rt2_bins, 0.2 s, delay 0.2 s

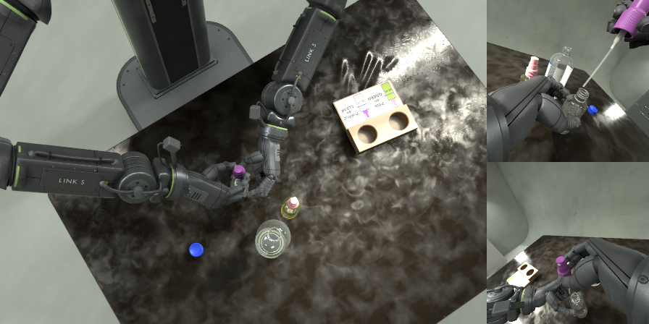R 452 -109 229, -14 81 -58, 99 16 -2, 18, tips 12 24 104, 20 54 105, 5 55 105, -8 36 47, -18 35 43. L 450 -100 86, 2 -90 -42, -100 -2 0, 31, tips 13 -17 104, 20 -61 105, 5 -61 105, -8 -35 47, -18 -35 43. Base. Camera 662 -230 1287, -20 13 -97, 54 84 0

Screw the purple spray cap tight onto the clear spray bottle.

0 128 129 117 127 128 128 245 129 128 127 128 128 128 128 128 128 128 128 128 128 128 128 128 128 128 128 128 128 204 128 128 128 128 128 128 128 128 128 128 128 128 128 128 128 128 128 128
